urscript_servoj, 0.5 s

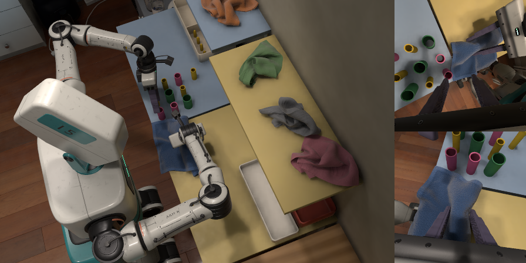R joints 89 -1 -110 90 91 -45 -3, 367 178 22, -3 43 -90, 100 6 0, 50. L joints 118 88 -116 127 -71 83 -156, 309 300 134, -7 -30 -95, -23 -92 31, 60. Torso joints 302. Base. Camera 267 -600 1515, 9 46 -88, 93 -35 -9
servoj([1.5584, -0.0224, -1.9128, 1.5637, 1.5870, -0.7869, -0.0513]) # right
rq_move(155) # right
servoj([2.0543, 1.5277, -2.0171, 2.2090, -1.2459, 1.4546, -2.7229]) # left
rq_move(136) # left
set_torso([0.302])
set_base([0.000, 0.000, 0.0000])

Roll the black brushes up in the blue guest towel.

servoj([1.5925, 0.0104, -1.8890, 1.6052, 1.6041, -0.8181, -0.0502]) # right
rq_move(167) # right
set_base([0.000, 0.000, -0.0001])
